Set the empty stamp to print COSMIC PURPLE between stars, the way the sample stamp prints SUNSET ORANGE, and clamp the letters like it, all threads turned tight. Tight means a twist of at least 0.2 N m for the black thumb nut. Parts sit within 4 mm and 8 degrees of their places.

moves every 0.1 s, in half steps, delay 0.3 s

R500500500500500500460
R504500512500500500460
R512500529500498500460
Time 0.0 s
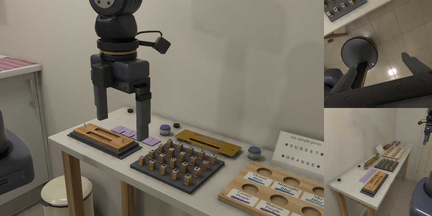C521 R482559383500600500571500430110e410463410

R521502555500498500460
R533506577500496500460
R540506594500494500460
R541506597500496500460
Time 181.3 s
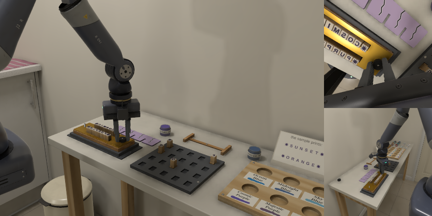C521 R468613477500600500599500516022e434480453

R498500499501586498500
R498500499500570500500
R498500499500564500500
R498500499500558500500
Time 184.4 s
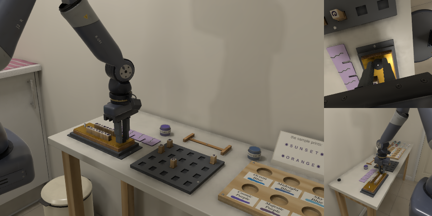C521 R469613477500600499444500417023e434480453

R501482498499490497500
R500464500499478497504
R496448514498464496500
R492442533497454493500
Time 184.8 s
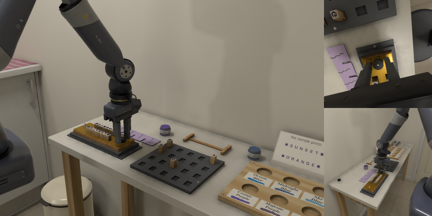C521 R469613477500600499444499417033e434480453

R488458554497444493500
R486484568497436493500
R482498584498432492500
R479500596501434491500
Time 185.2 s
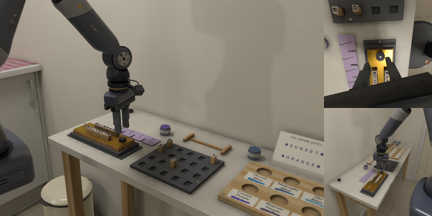C521 R468603480504600499466500406037e427475451

R477498603503436492500
R477498603503436492500
R478500598504434493500
R478498594506434494500
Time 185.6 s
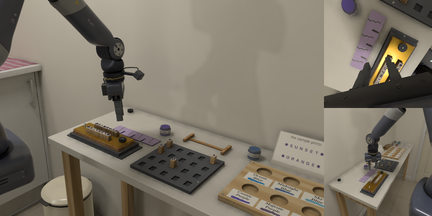C521 R465601495509600500508499400037e422476458

R485498584507436493500
R490498575506440494500
R498498583505460496500
R507498591
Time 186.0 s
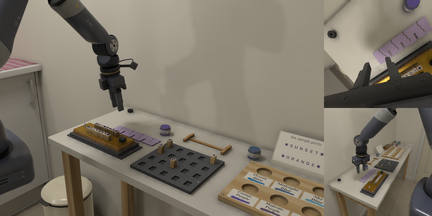C521 R460601517513599508555500416037e419480467

R519500594
R528504591
R528520574
R524534554
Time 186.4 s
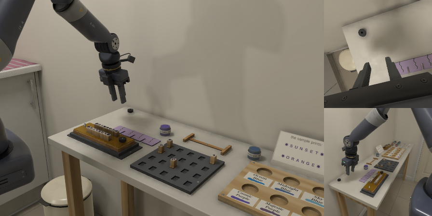C521 R458601539512598516580500440037e419486475

R517540533
R509536516
R504520505
hold
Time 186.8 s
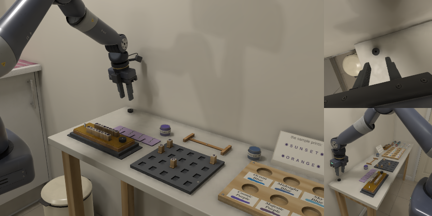C521 R464605555512598516580500440037e423499485

hold
hold
hold
R500512500499500502500
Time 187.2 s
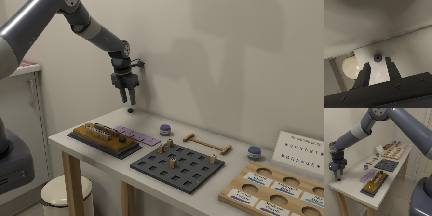C521 R465610558512598516580500440037e425503488

R502528501
R502534501499500502500
R502530501499500502500
R502528501
R503524502
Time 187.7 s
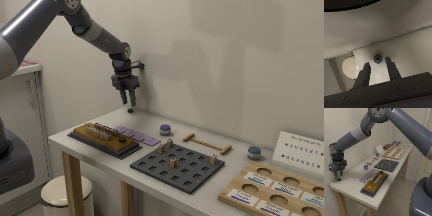C521 R465613558511598515580500440037e425506489

R502512501
hold
R499498497
hold
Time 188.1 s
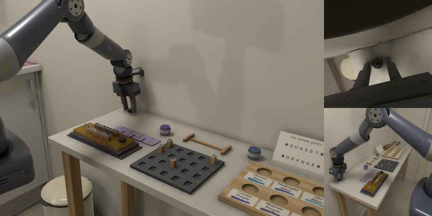C521 R466620559511598515580500440037e427511491

R499498497500500500476
hold
hold
hold
hold
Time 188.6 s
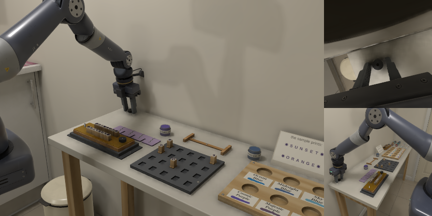C521 R466620559511598515580500440037e427511491

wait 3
R499492497
R496474495
R494454491
R487432479
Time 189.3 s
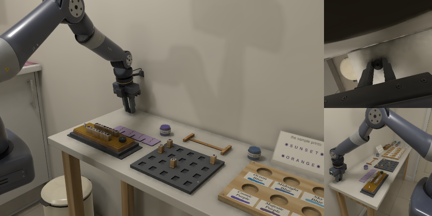C521 R466620559511598515580500440023e427511491

R477426466
R462446446
R448476427
R442492418
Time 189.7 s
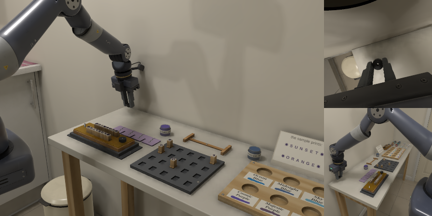C521 R465614558511598515580500440023e425504488

R443498416500496500500
R450500428499472502500
R456498437499446502500
R456498437500434500500
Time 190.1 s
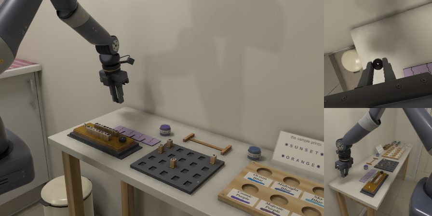C521 R454604543511598515580500440023e418489479

R450498431500432500500
R446498426498432499500
R448500427497432501500
R456500437499436502500
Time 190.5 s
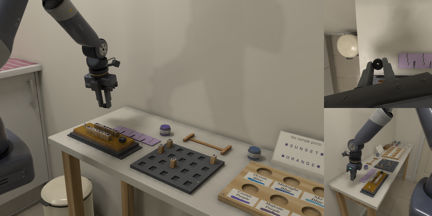C521 R444604529505598518595500470023e415481471

R467502452500448500500
R479512467500470500500
R487520479
R494514491
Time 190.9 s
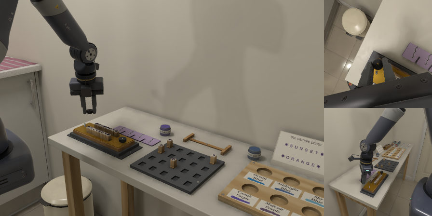C521 R433604514496598518598500519023e412475463

hold
hold
R501500498
hold
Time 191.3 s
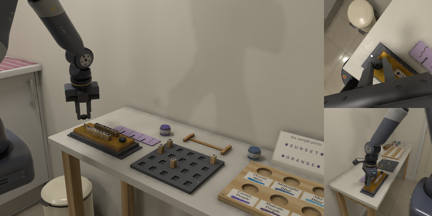C521 R430607509494598517595500531023e413475463

R502502494
R502502489
R502502489
R502504489
R503504488
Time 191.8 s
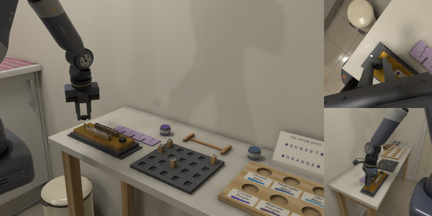C521 R430608508494598517595500531023e413475464

R503504488
R503506492
R501510496
R499510497
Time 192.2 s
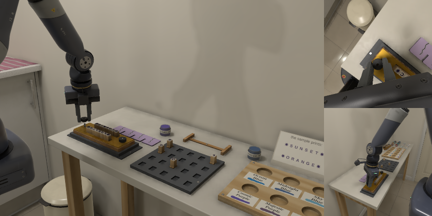C521 R431609507494598517595500531023e414475463

R501510498
R501512498
R500510500
hold
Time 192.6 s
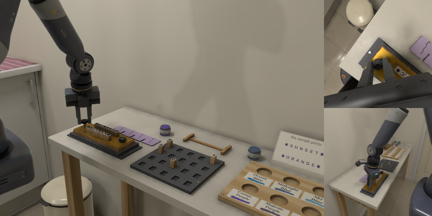C521 R431610506494598517595500531023e415476464

R499498497
hold
R500500500
hold
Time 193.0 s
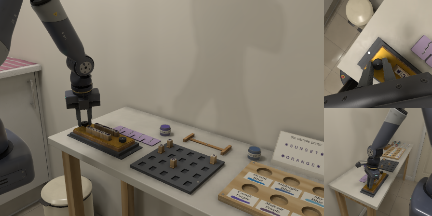C521 R431612506494598517595500531023e416477465

hold
hold
R500500500500500500510
hold
hold
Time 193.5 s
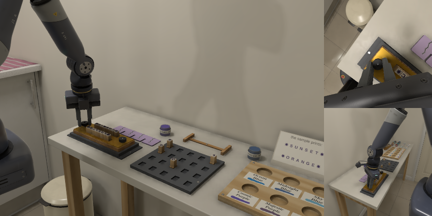C521 R431612506494598517595500531023e416477465

hold
R499498497500496500500
R499498497498462492500
R500498500496420485500
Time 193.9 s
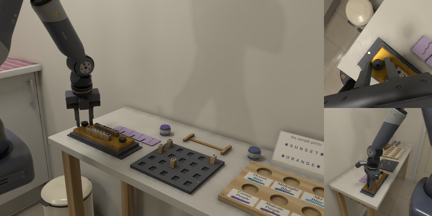C521 R431612506494598517595500531033e416477465

R500498500495398482500
R499500497494392484500
R499500497493392486500
R501498498492390487500
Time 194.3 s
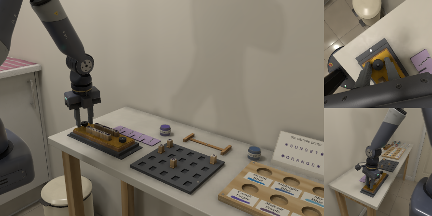C521 R431612506495599513575495566033e415477466

R499498497489390491500
R498500499490394493500
R500500500493426496500
hold
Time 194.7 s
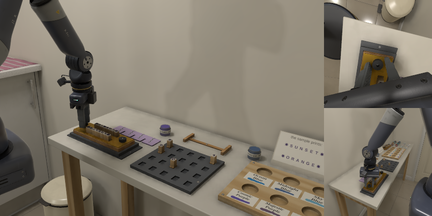C521 R431612506498600505503495600033e413478468

R499498497500496500500
R499498497
R501498498500500500486
R501498498500502500500
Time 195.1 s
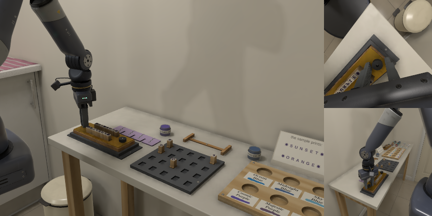C521 R431612506500600500461500592033e413479470

R499500497500504500500
R498500499500512500500
R498500499500520500500
R498500499502550501500
R498500499502584501500
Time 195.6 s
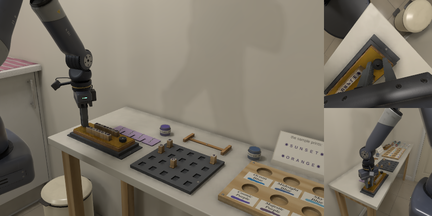C521 R431612505500600500462500592024e413479469

R498500499500602500500
R498500499500608500500
R498500499500608500500
R500500500500608500500
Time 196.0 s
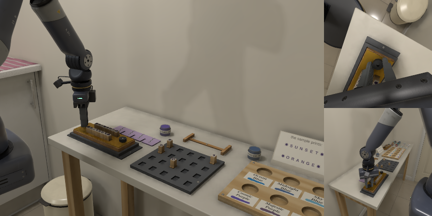C521 R431612505500600500488500599024e413479469

R500500500500608500500
R500500500503606499500
R500500500503582499500
R500500500500554500500
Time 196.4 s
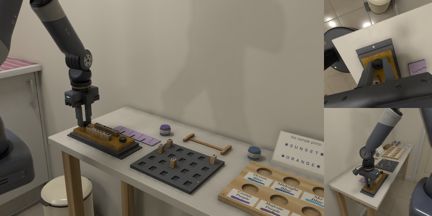C521 R431612505500600500570500571024e413479469

R498500499500540500500
R498500499500536500500
R498500499502534501500
R500500500502536501500
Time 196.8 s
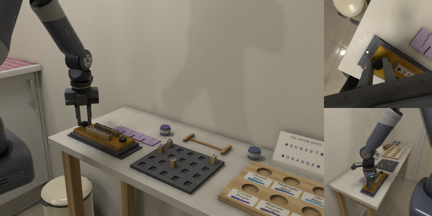C521 R431612505500600500599500517024e412479469

R500500500500558500500
R498500499500588500500
R498500499500602500500
R498500499502608501500
